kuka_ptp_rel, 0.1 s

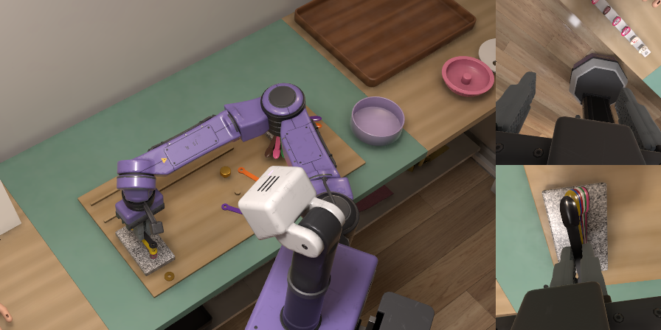R joints 93 58 79 110 59 98 -129, 474 -233 83, 0 0 -100, -48 -88 0, 11. L joints 152 34 33 88 -11 -101 57, 520 266 326, 0 0 -100, 0 -100 0, 94. Torso joints 724. Base. Camera -48 624 1655, 19 -57 -80, -93 -37 4

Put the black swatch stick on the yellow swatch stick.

R: PTP_REL {A1 -0.20, A2 -0.12, A3 -0.08, A4 -0.25, A5 -0.03, A6 -0.27, A7 0.02}
R: GRIP(0.0)
